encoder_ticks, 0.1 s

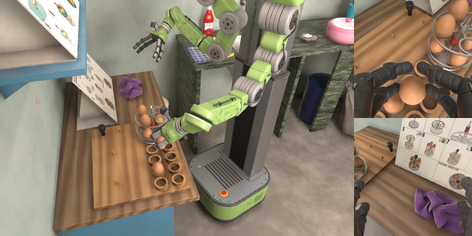R joints 70 -49 56 112 102 -126 72, 359 -346 231, 81 20 -55, 25 -97 0, 126, tips 18 -74 147, 18 74 147, -18 74 147, -18 -74 147. L joints 17 0 52 56 89 -123 58, 583 163 162, 26 -66 -70, -93 -36 -1, 4, tips 18 12 143, 18 -8 141, -18 -25 146, -18 25 146. Torso joints 758. Base. Camera 930 852 884, -41 -65 -63, -84 54 -1
2842,1486,2690,3322,3211,619,2864,126,18,-74,147,18,74,147,-18,74,147,-18,-74,147,2240,2044,2637,2690,3056,651,2709,4,18,12,143,18,-8,141,-18,-25,146,-18,25,146,758,0,0,2048

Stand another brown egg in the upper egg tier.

2842,1486,2690,3321,3212,619,2864,126,18,-74,147,18,74,147,-18,74,147,-18,-74,147,2182,1913,2713,2801,3016,693,2798,4,18,12,142,18,-8,141,-18,-6,140,-18,5,140,759,0,0,2048
